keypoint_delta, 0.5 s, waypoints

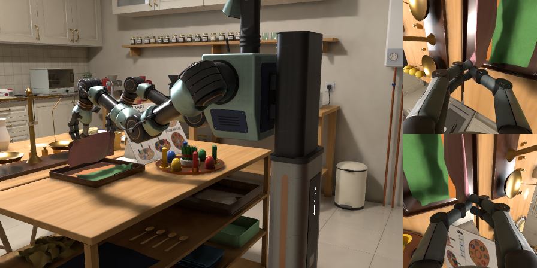R -396 284 1689, -49 85 19, -72 -52 46, 0, tips 0 -4 145, 12 7 147, -12 7 143. L -500 284 1526, -38 85 36, 72 52 -46, 0, tips 0 8 145, 12 -2 146, -12 -2 146. Base. Camera 1226, 0 18 98, 100 0 0

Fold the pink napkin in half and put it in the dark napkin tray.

R500500501503503498497499502t500522487i500479489m500490495 L500500501500501500500501500t500477487i500517491m500517491 B500500500
